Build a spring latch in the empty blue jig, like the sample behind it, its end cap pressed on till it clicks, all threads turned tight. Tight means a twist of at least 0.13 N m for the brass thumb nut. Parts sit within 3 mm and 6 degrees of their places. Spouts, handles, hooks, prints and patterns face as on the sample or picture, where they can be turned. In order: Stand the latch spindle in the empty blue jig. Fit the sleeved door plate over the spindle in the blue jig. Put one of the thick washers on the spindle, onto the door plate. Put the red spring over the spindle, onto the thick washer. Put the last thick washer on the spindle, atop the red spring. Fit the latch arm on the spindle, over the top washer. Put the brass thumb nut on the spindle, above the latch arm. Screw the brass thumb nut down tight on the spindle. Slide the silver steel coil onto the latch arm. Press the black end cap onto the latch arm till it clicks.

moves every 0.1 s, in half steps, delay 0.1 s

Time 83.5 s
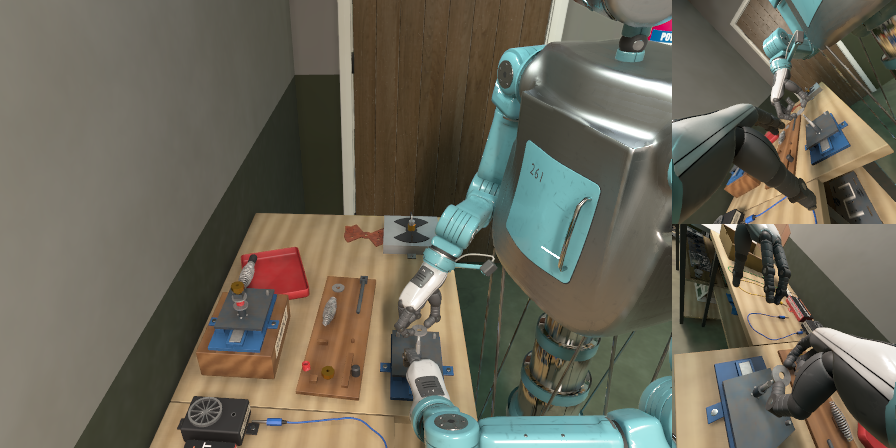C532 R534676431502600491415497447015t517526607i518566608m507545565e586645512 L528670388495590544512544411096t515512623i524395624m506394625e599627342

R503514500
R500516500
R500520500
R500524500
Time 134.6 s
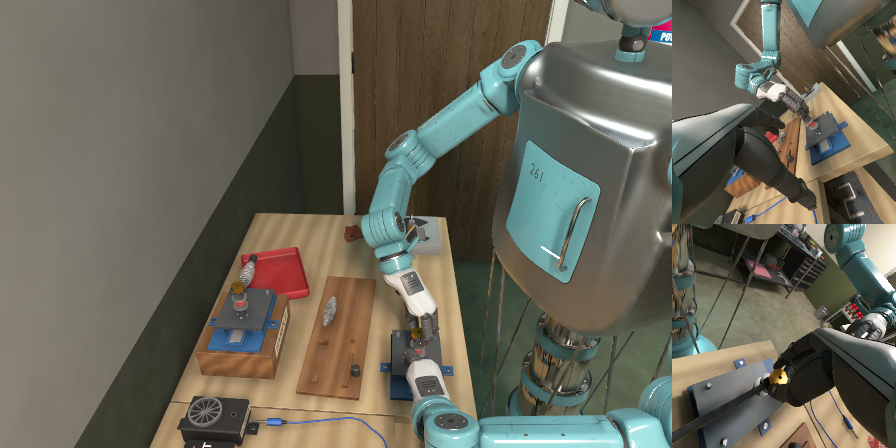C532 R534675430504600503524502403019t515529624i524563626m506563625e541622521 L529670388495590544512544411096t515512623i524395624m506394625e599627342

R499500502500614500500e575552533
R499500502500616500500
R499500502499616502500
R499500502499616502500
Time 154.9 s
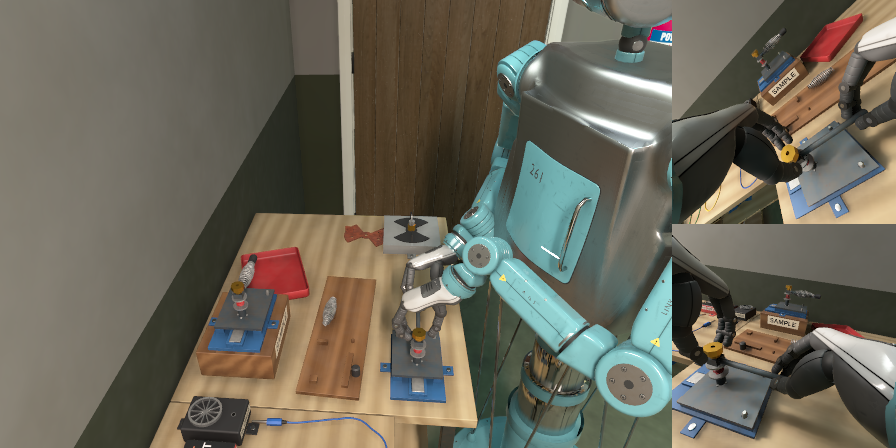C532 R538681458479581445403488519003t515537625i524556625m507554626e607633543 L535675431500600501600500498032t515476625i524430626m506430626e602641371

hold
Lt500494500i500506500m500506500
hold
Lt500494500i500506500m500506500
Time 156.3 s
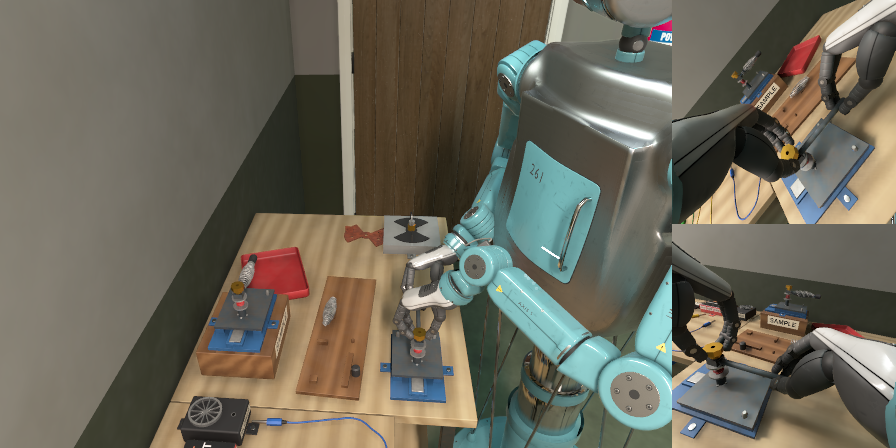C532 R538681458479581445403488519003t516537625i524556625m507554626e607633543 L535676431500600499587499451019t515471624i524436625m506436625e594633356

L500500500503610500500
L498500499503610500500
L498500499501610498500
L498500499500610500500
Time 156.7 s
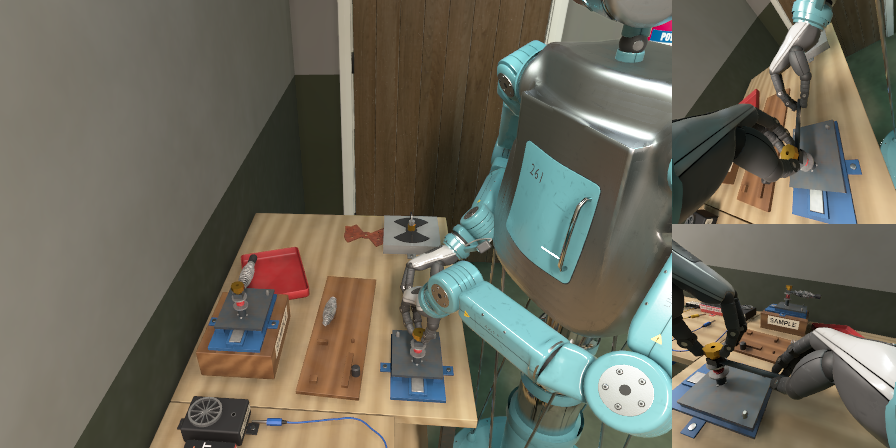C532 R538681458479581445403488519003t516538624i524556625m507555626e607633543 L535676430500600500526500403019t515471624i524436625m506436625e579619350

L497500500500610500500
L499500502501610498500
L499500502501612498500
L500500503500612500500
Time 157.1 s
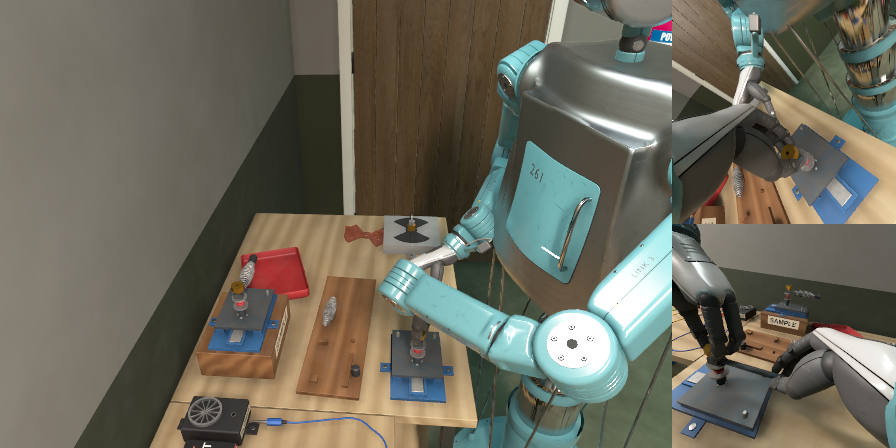C532 R538681458479581445403488519003t516538624i524556625m507554626e607633543 L534676430500600500451500413019t515471624i524436625m506436625e565613364

L500500503500610500500
L502500501500586500500
L502500501500546500500t502488497
hold
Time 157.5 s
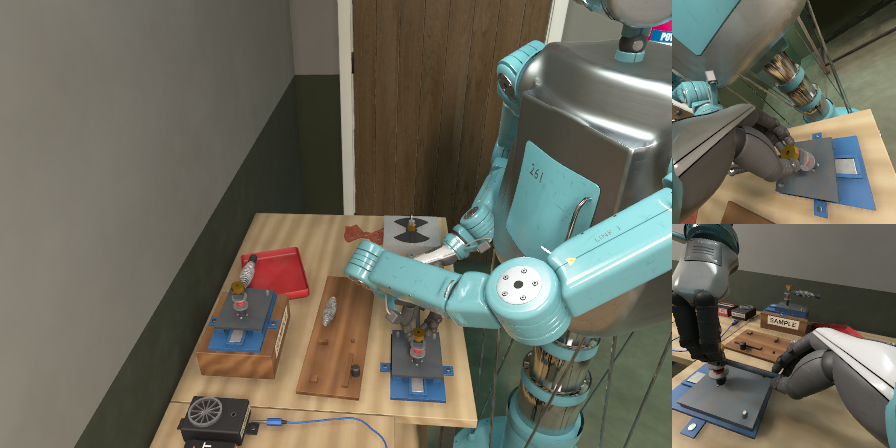C532 R538681458479581445403488519003t516538624i524556625m507554626e607633543 L534676431500600501407501463019t515471624i524436625m506437625e559609379

L500500500
hold
Lt501491498i499505499m500504499
L500500500500498500500t500497500i500502500m500501500
L500500500500490500500t500501500i500499500m500499500
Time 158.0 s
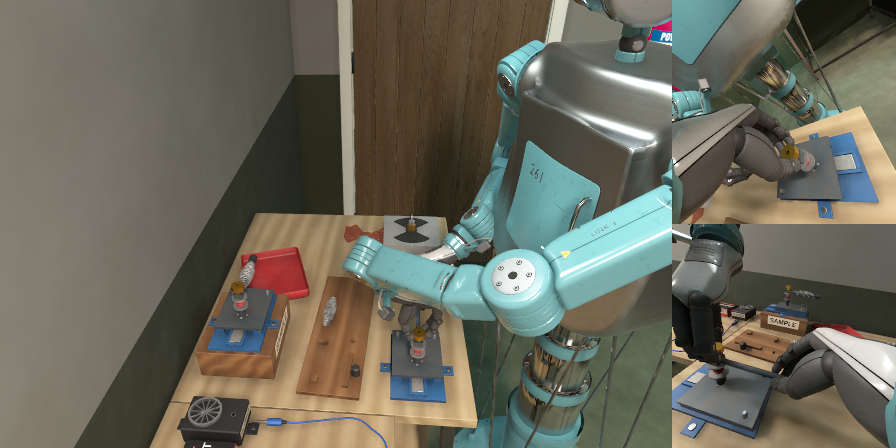C532 R538681458479581445403488519003t516538624i524556625m507554626e607633543 L534676431500600500406500465020t516471624i524436625m507437625e559609380

L500500500500456500500t500501500i500499500m500499500
L501502498500418500500t500502500i500498500m500498500
L501502496500396500500t500502500i500497500m500497500e543526402
L503500497500392500500t500504500i500496500m500495500
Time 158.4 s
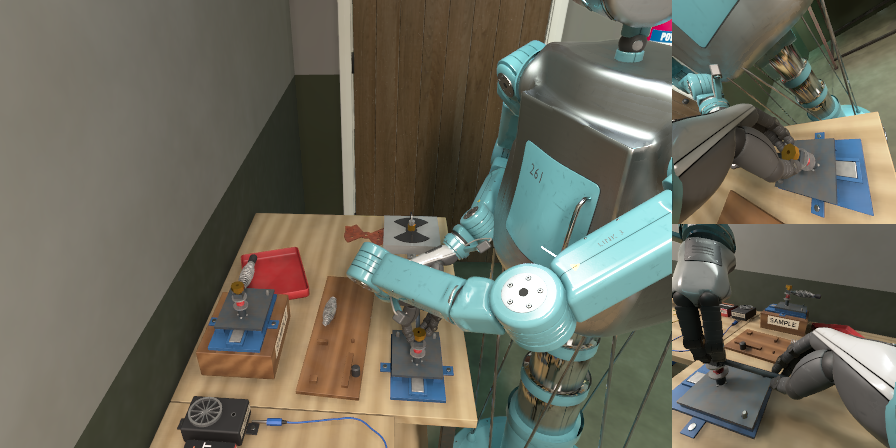C532 R538681458479581445403488519003t516538624i524556625m507554626e607633543 L534676431500600500427500432024t515473625i525434626m507434626e564613366

L501500498500390500500
L500500500501390498500t500502500i499498500
L502498501501392498500
L503498500501394498500
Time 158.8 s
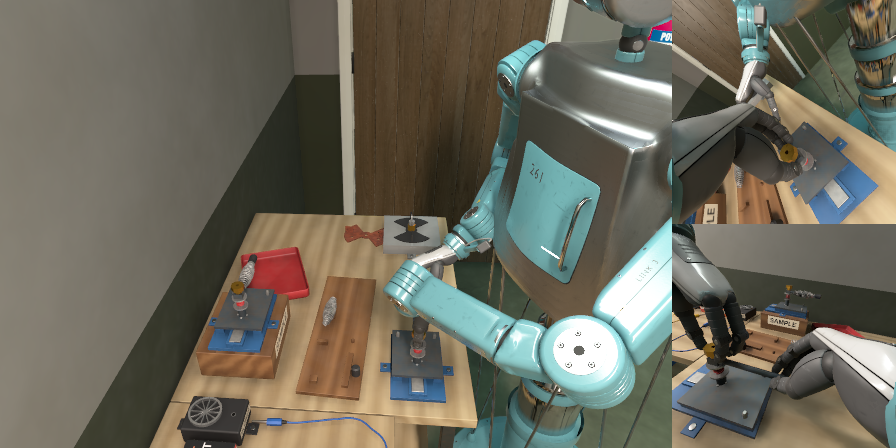C532 R538681458479581445403488519003t516538624i524556625m507554626e607633543 L534676430500600499496499400031t515476625i524431626m507430626e576618351

L504500501500392500500
L502500501500390500500
L499500502502390501500e575574541
L499500502500390500500
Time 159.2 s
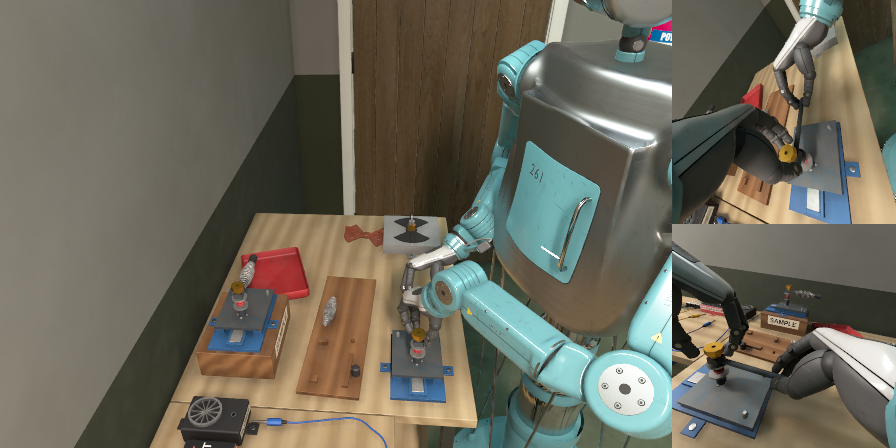C532 R538681458479581445403488519003t516538624i524556625m507554626e607633543 L535676430501600500567499425031t515476625i524430626m507430626e590629352

L500502500497388500500
L500500500497392500500
L500500500499428502500
L500502500497468500500
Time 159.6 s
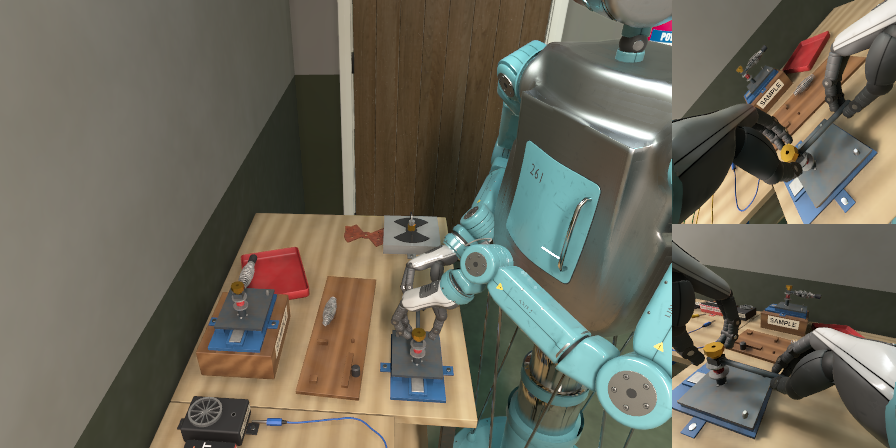C532 R538681458479581445403488519003t516538624i524556625m507554626e607633543 L535675431500600501600500491031t515476625i524430626m507430626e600640368

hold
L500502500498500499500
hold
hold
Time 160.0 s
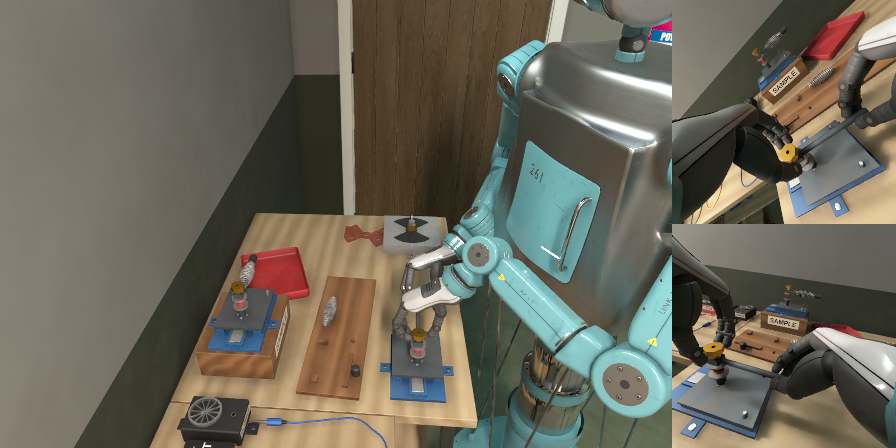C532 R538681458479581445403488519003t516538624i524556625m507554626e607633543 L535676431500600500600500498031t515476625i524430626m507430626e600640370

Lt500493500i500506500m500506500
hold
Li500506500m500506500
Li500502499
Lt500495499i500503499m500503499
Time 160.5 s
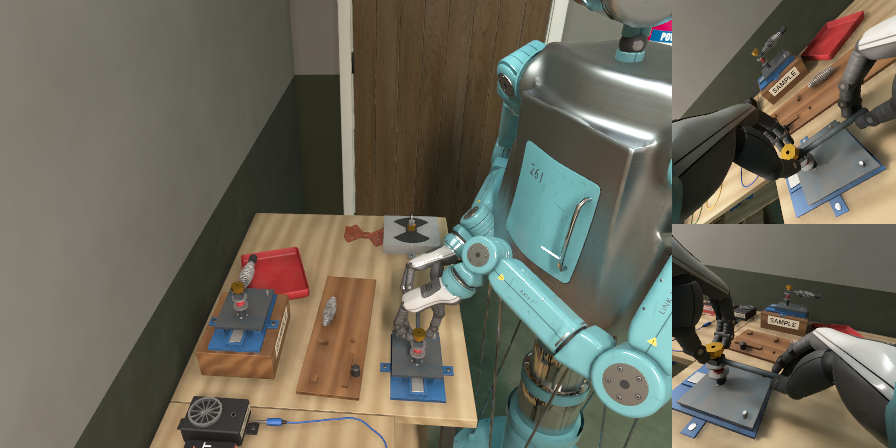C532 R538681458479581445403488519003t516538624i524556625m507554626e607633543 L535676431500600500600500497022t515472625i524435626m507435626e600640370

Lt500490497i499505498m500504497
Lt501487496i499507498m499506497
hold
L500500500500520500500m499507498
L500500500500562500500m500507498e477472435
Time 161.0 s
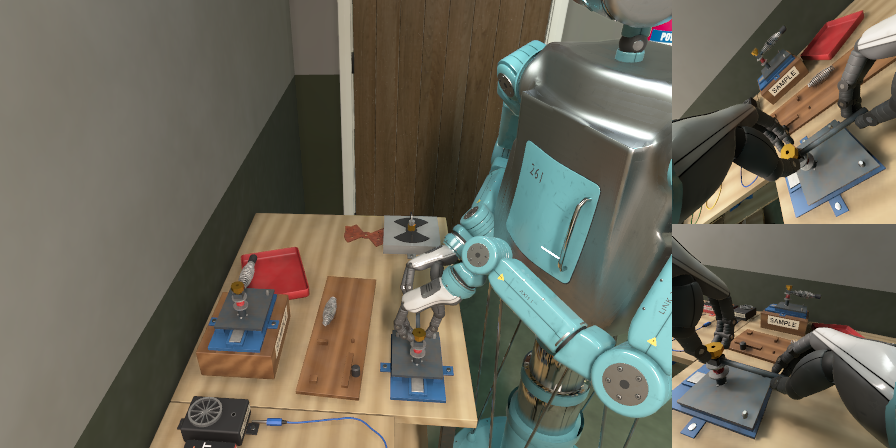C532 R538681458479581445403488519003t516538624i524556625m507554626e607633543 L535676431501600500600499496019t516470624i524436625m506435625e600640368

L501500498500594500500
L500500497503608500500
L498500499503610500500
L498500499501610498500
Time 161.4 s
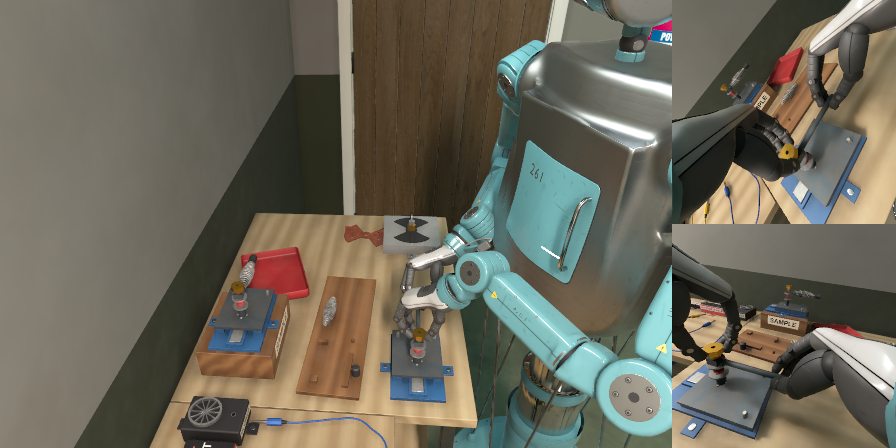C532 R538681458479581445403488519003t516538624i524556625m507555626e607632543 L535676431500600500577500436019t516470624i524436625m506436625e590629352

L498500499501610498500
L498500499501608498500
L498500499501606498500
L498500499500608500500
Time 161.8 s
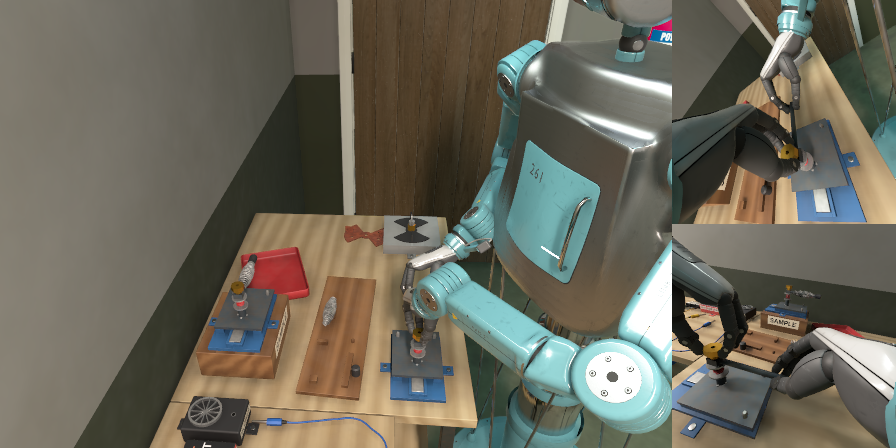C532 R538681458479581445403488519003t516538624i524556625m507555626e607632543 L535676430500600499510499401019t516470624i524436625m506436625e574616351

L499500502502610501500
L499500502503610500500
L499500502501610498500
L499500502500612500500
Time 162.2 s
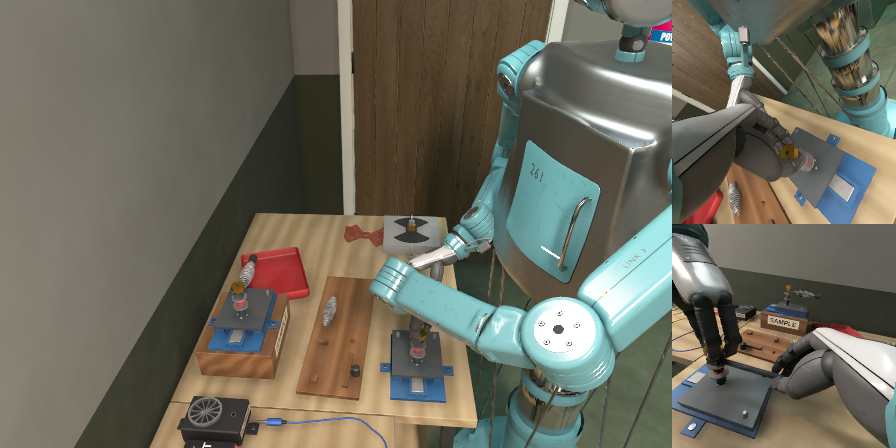C532 R538681458479581445403488519003t516538624i524556625m507555626e607633543 L534676430500600501438501422019t516470624i524436625m506436625e563611367

L500498503499594502500
L500498503499554502500
hold
hold
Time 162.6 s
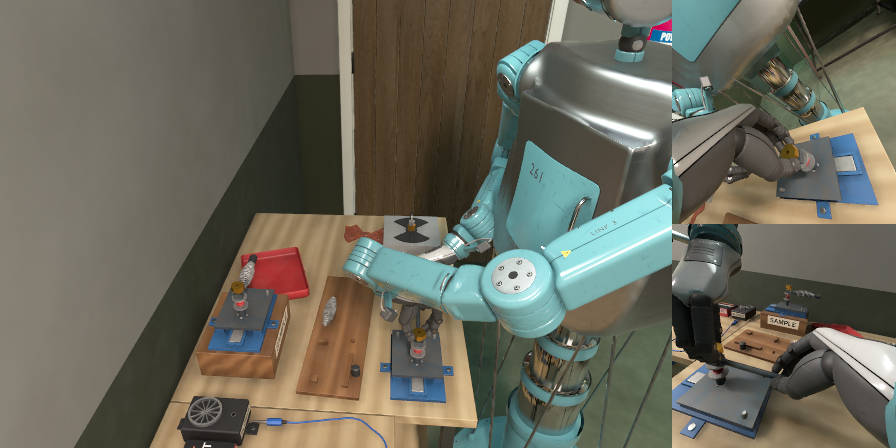C532 R538681458479581445403488519003t516538624i524556625m507555626e607632543 L534676431500600500406500465019t516470624i524436625m506436625e558608380

L500500500500498500500t499489497i499505499m500505498
L500500500500490500500t500496499i500502499m500502499
L500500500500454500500t500501500i500499500m500499500
L501500498500418500500m500499500e528518419
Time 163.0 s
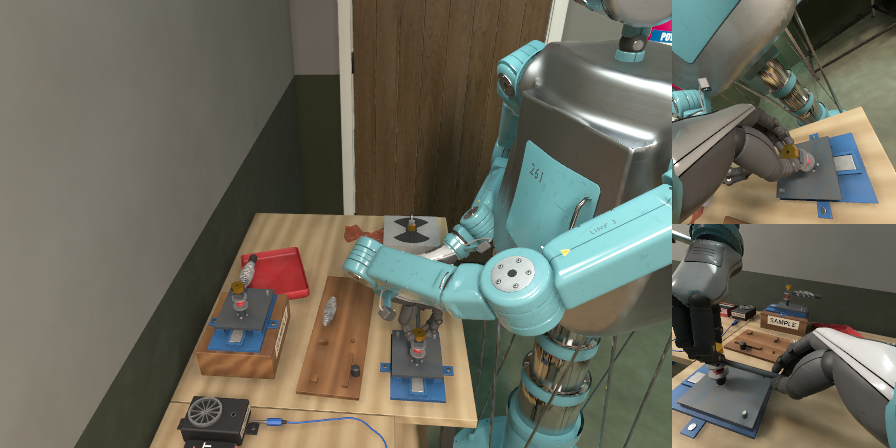C532 R538681458479581445403488519003t516538624i524556625m507555626e607632543 L534676431500600500409500459020t515471624i524436625m507435626e559609376

L501500496500398500500t500501500i500498500m500498500
L500500497500392500500t501502500i500497500m500498500
L500500500500390500500t501504500i500496500m500496500
L501500498500390500500
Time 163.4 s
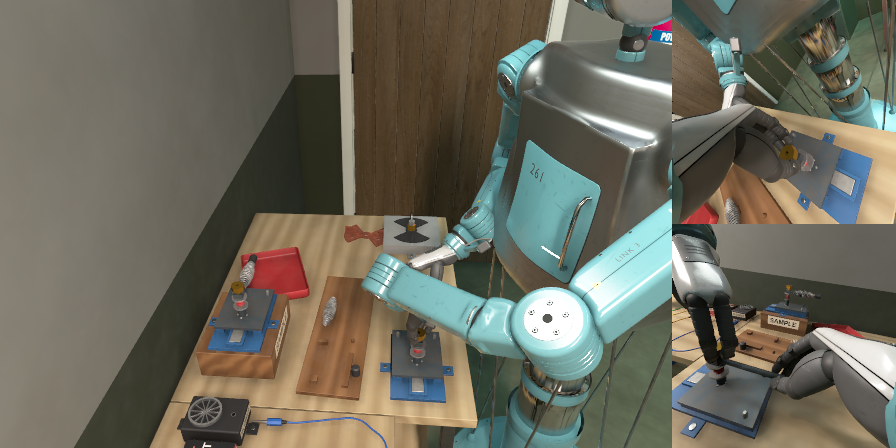C532 R538681458479581445403488519003t516538624i524556625m507554626e607632543 L534676430500600499459499409025t516473624i524433625m507433626e569614357

L503500500501392498500t500502500
L504500501503394500500t499501500i500499500e570542462
Rt502510497i498495498m499495498 L503500503503392500500
L502500501500390500500e579570516
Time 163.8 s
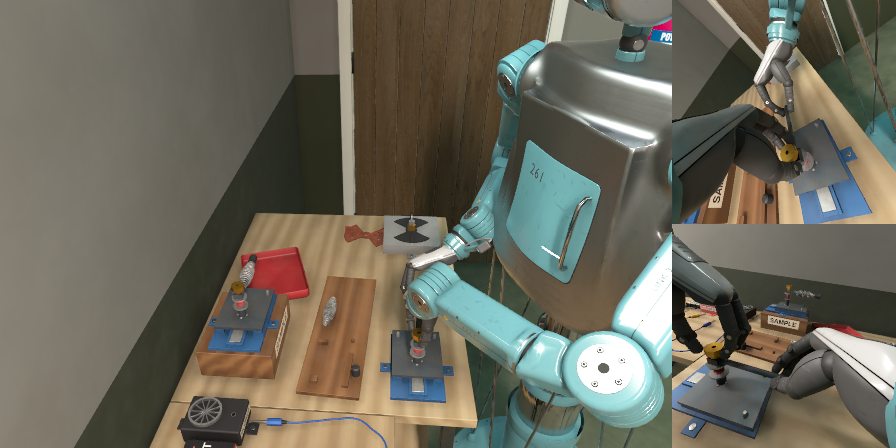C532 R538681458479581445403488519003t516538624i524556625m507554626e607633543 L535676430500600500533500406031t516476624i524431625m507430626e583622348

L499500502500390500500
L499500502500388500500
L500502500498388499500
L500502500497392500500
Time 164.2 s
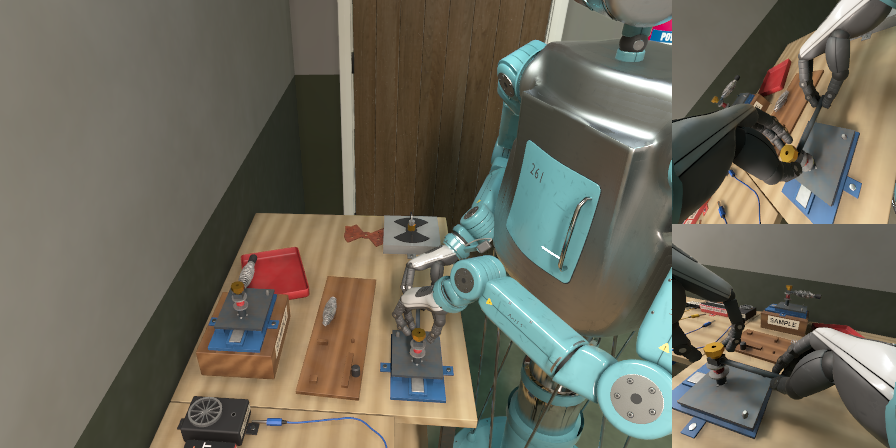C532 R538681458479581445403488519003t516538624i523556625m506555626e607632543 L535676431500600501585500448031t515476624i524431625m507430626e594633356

L500502500497428500500
L501502498497470500500
L501502498498494499500
hold
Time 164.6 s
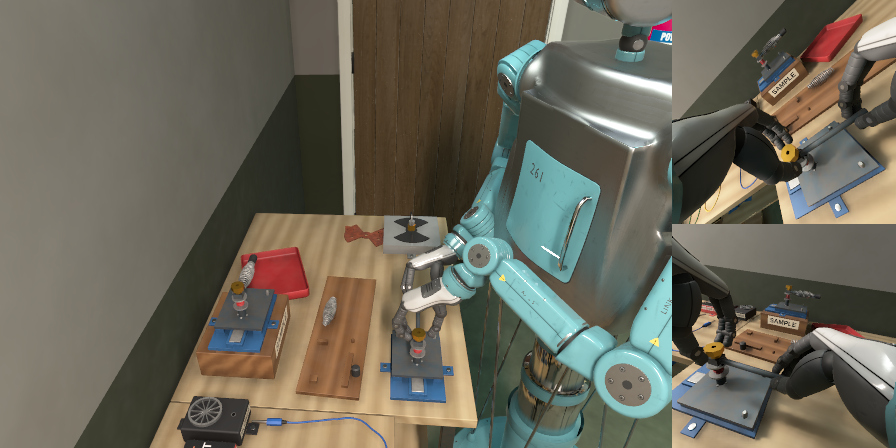C532 R538681458479581445403488519003t516538624i523556625m506555626e607632543 L535676430500600501600500497031t515476624i524431625m507430626e601640370

hold
hold
Lt500497500i500502500m500503499
Lt500494500i500505500m500506499
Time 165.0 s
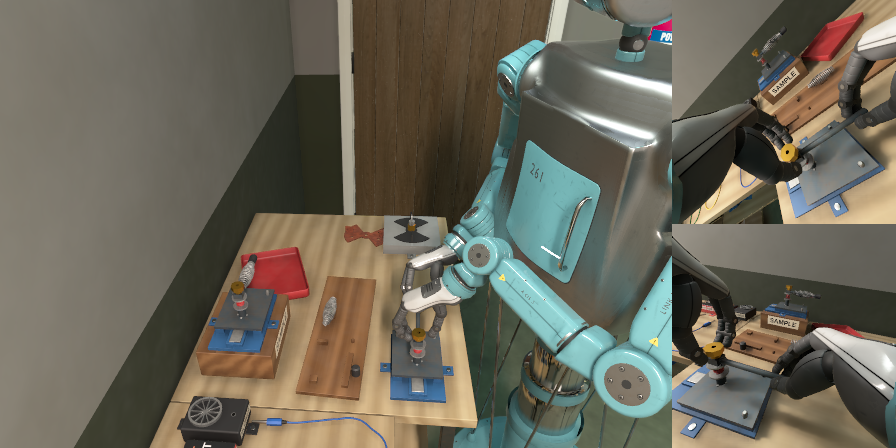C532 R538681458479581445403488519003t516538624i523556625m506555626e607632543 L535676431500600501600500497031t515476624i524431625m507430626e601640370

hold
Lt500495500i500505500m500505500
Rt501510498 Lt499500500i500505500m500499500
Lt500498500i500501500m500501500
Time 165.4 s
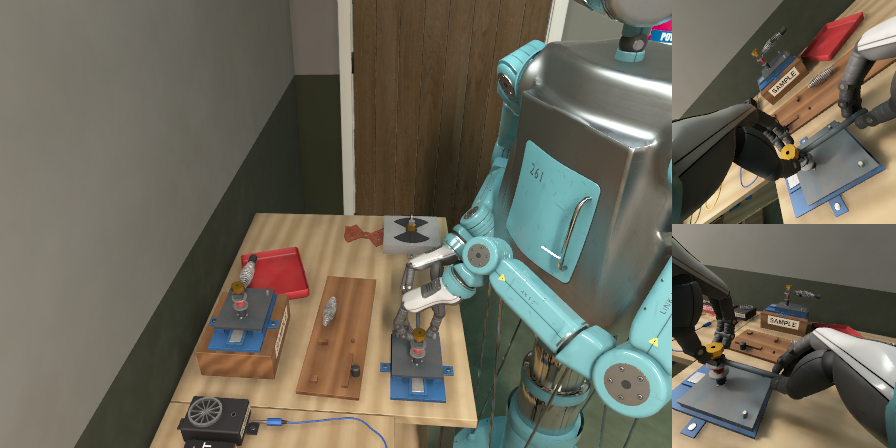C532 R538681458479581445403488519003t516538624i523556625m506555626e607632543 L535676431500600501600500497022t515472625i524436626m507434625e600640370

Lt500494498i499502499m500503499
Lt501490498i499502499m500504499
L500500500500504500500i499503499
L500500500500540500500i499505499m499505499e483484456
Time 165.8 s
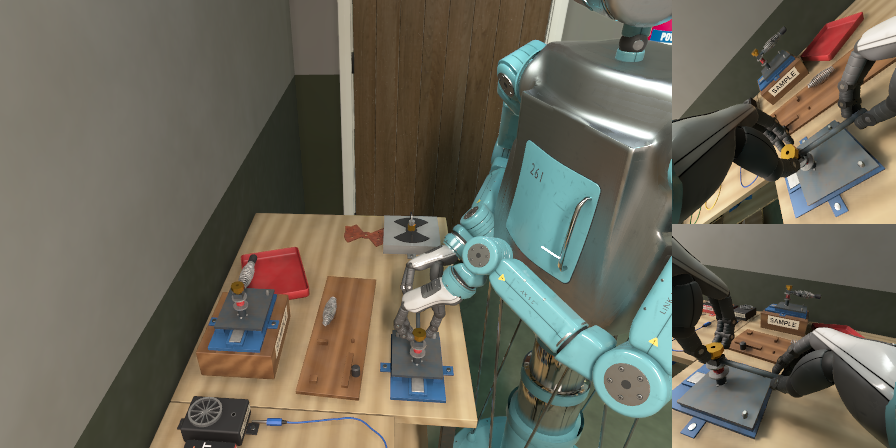C532 R538681458479581445403488519003t515538625i523556625m506555626e607632543 L535676431500600501600500496020t516470624i524436625m507434625e600640370

L498502499500580500500t500492498
L500502497500604500500m500505498
L500500497500610500500t500490497m500505498
L500500497501610498500t500489497i499506499
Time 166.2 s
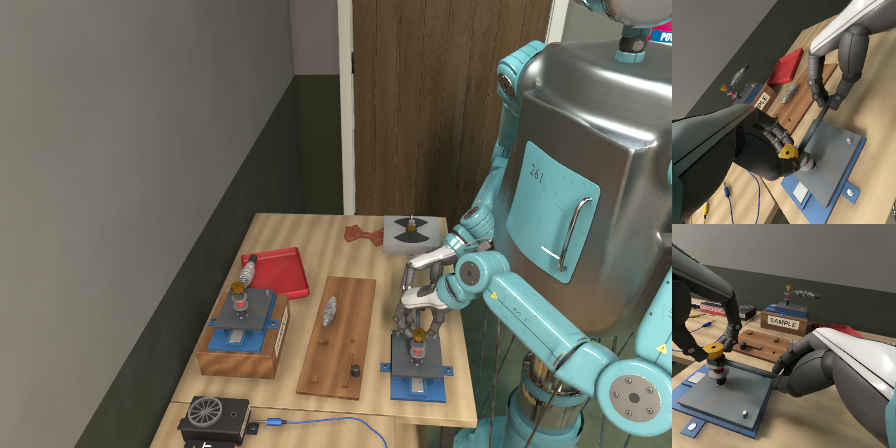C532 R538681458479581445403488519003t515538625i523556625m506555626e607633543 L535676431500600499577500436020t516470625i524436625m506435625e592631353

L498502499501610498500t500488496i499506498m500506498
L498502499501608498500
L498500499501606498500
L497500500501608498500
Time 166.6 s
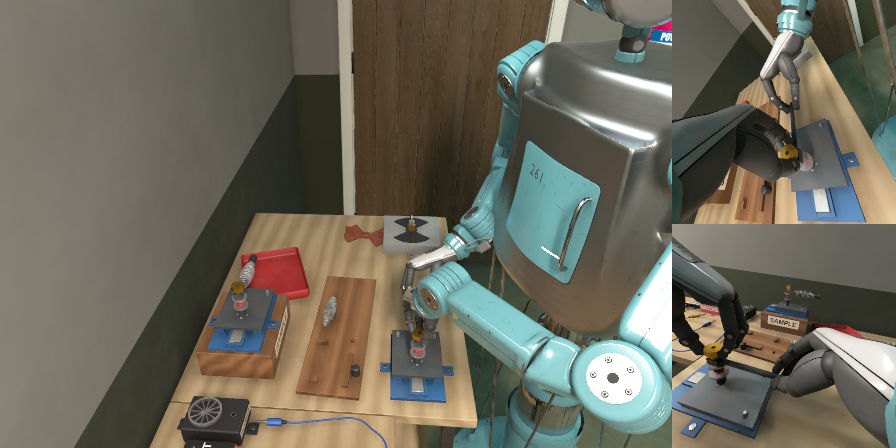C532 R538681458479581445403488519003t515538625i523556625m506555626e607633543 L535676430500600499511499401019t515470624i523436625m506435625e576617350

L497500500503610500500
L499500502503610500500
L499500502500610500500
L500500503500612500500
